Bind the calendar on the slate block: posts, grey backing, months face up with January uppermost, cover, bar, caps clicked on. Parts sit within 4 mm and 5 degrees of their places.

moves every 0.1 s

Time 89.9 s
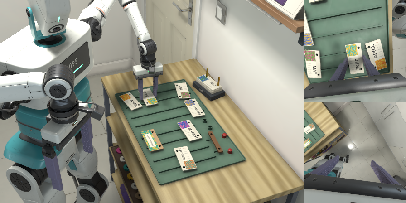C538 R451692420500600500460500409128e376635416 L494786621500600500406500466057e461663659

L509481502500511500500
L519480505500521500500
L529481507500532500500
L536482509500540500500
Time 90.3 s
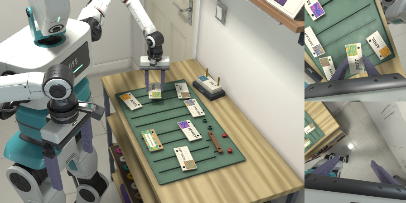C538 R451692420500600500460500409128e376635416 L504777624500600500400500503057e459660658

L539484510500544500500
L539486510500545500500
L538487510500545499500
L539488510500545499500
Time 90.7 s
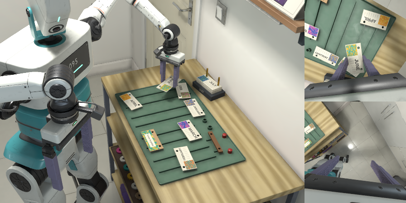C538 R451692420500600500460500409128e376635416 L521771628499600499424500565057e462665659

L539489509500545499500
L539490510501545499500
L539491510501545499500
L539491510500544499500
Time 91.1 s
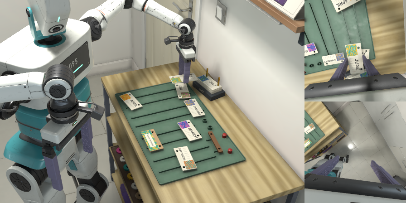C538 R451692420500600500460500409128e376635416 L538767633500600500481500598057e469677658

L539492510500544499500
L539493510501545499500
L539494510501545499500
L539494510501544499500e531526475
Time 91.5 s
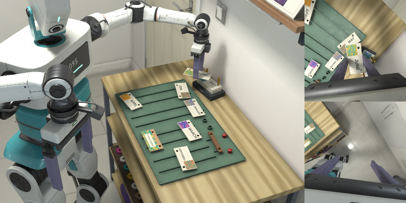C538 R451692420500600500460500409128e376635416 L555764637500600499546501589057e479692651

L537496509501542499500e532518472
L533499508501539499500e529510472
L524502507501528499500
L515503505502517499500
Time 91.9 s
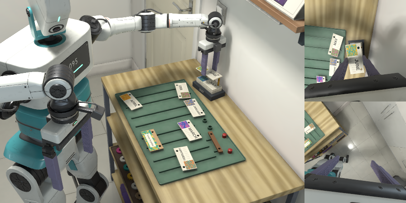C538 R451692420500600500460500409128e376635416 L567763640499600499583501556057e491698640

L508503503
L503501501501502499500
hold
hold
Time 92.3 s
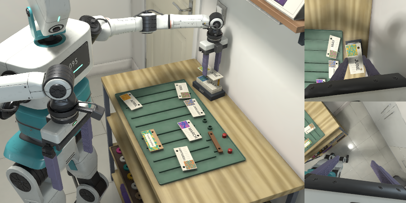C538 R451692420500600500460500409128e376635416 L568764640500600500585500553057e493698638

L500503501
L500507501
L500509501
L500511500
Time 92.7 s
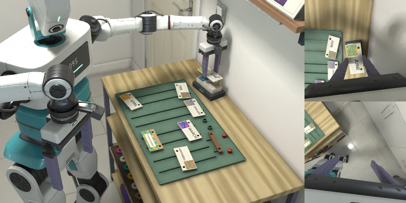C538 R451692420500600500460500409128e376635416 L568767641500600500585500553057e493699638

L500517499
L500523500
L500521500
L500514500
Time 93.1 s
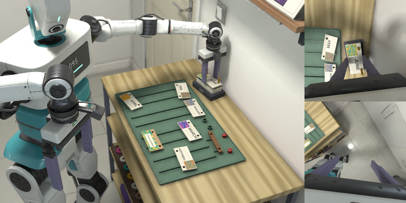C538 R451692420500600500460500409128e376635416 L568776641500600500585500553057e493701637

L500508500
L500503500500500500511
hold
L501500500
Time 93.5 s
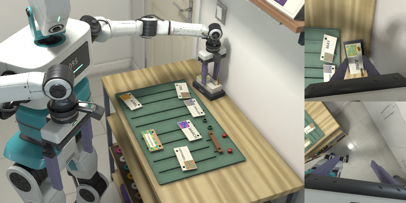C538 R451692420500600500460500409128e376635416 L568777641500600500585500553057e493702636

hold
L500500500
hold
hold
hold
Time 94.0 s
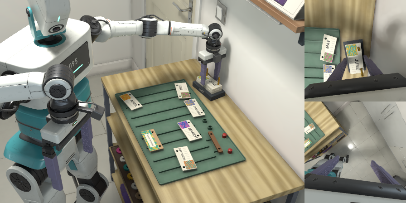C538 R451692420500600500460500409128e376635416 L568777641500600500585500553068e493702636

L500492500
L497484500500501500500
L485479498499506500500
L470480497500512500497
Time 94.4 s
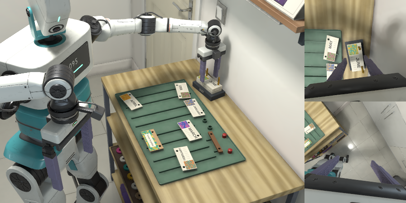C538 R451692420500600500460500409128e376635416 L565771640500600500587500550068e490700640

L454492495500518500500
L443509493499522501500
L445524492499521501500
L455532493499516501500
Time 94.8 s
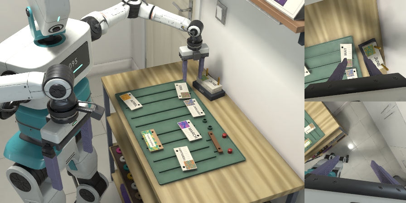C538 R450692420500600500460500409128e376635416 L544774638501600501597499523065e473686655

L471528495498510501500
L485519498499506501500
L494510499
hold
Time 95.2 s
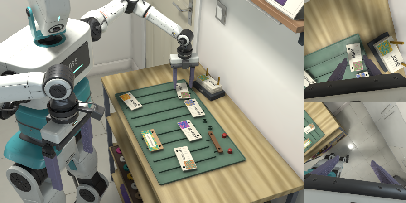C538 R451692420500600500460500409128e376635416 L536783636500600500599500512065e471682657

hold
hold
L500504500
L500509500
L499512500
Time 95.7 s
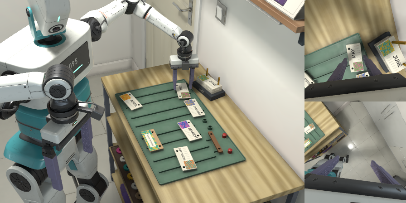C538 R451692420500600500460500409128e376635416 L536785636500600500599500512065e472683657

L500511500
L500507500
hold
L500500500
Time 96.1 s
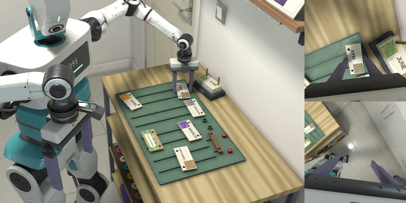C538 R451692420500600500460500409128e376635416 L535788636500600500599500512065e472685656

L500500500500500500487
hold
hold
hold
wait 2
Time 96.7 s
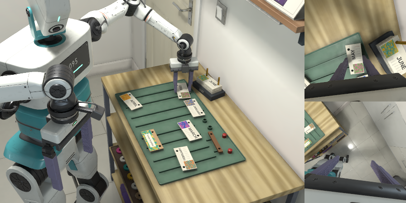C538 R451692420500600500460500409128e376635416 L535788636500600500599500512057e472685656

L500493500
L500485500500498500500
L502476499499487500500
L504472499499475501500
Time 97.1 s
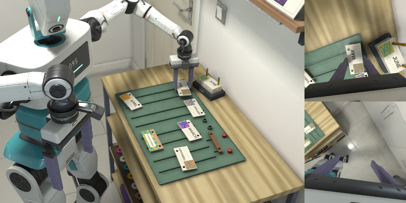C538 R451692420500600500460500409128e376635416 L536782636500600500598500520057e471682657

L506473499500465501500
L507479500500460500500
L508483500500458500500
L509486500500457500500
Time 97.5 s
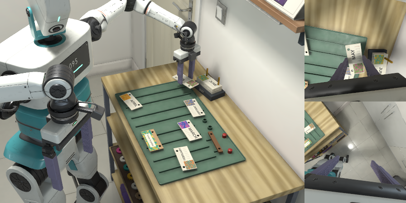C538 R451692420500600500460500409128e376635416 L539772636500600499571501571057e471680657

L510489500500457500500
L510490500500457500500
L510491501500457500500
L512491501500458500500
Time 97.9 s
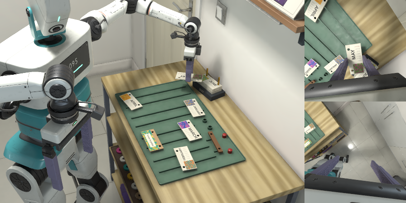C538 R451692420500600500460500409128e376635416 L543767636500600499513501599057e472683656

L513493501500458500500
L513494502501457500500
L513494502501457500500
L514494502500457499500
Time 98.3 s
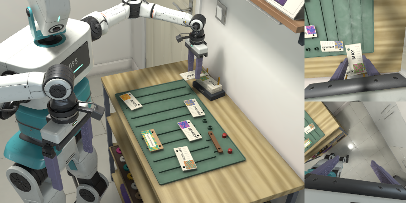C538 R451692420500600500460500409128e376635416 L549764637500600500451500587057e476689654

L515496502500457499500
L516497503500457500500
L517498503500457500500
L517498503500458500500
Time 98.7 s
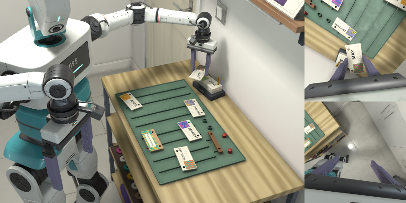C538 R451692420500600500460500409128e376635416 L556763638501600500408501539057e481694650

L518499504501458500500
L519500504501457500500
L519503503500458500500
L518504504500462500500
